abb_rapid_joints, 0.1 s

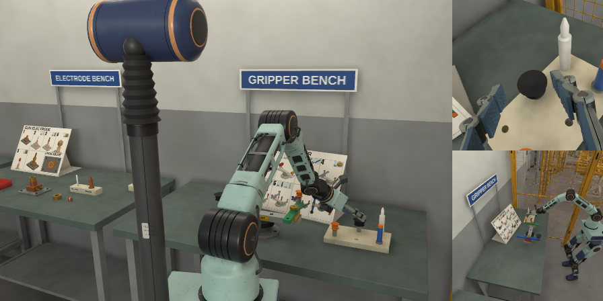R joints 16 54 -4 85 72 -22 132, 716 -345 952, 53 -59 -60, -75 -66 -2, 66. Torso joints 404. Base. Camera -766 -162 1581, 95 19 -25, 19 -98 -3
MoveAbsJ [15.6,54.0,-4.1,85.3,72.1,-22.5,132.2], vmax, fine, tool0;
g_MoveTo 66.0;
Set_torso [404.2];
Set_base [0.0,0.0,0.0];

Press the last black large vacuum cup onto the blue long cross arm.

MoveAbsJ [16.7,56.9,-3.9,82.7,70.1,-22.1,133.7], vmax, fine, tool0;
g_MoveTo 59.4;
Set_base [0.1,0.1,0.0];
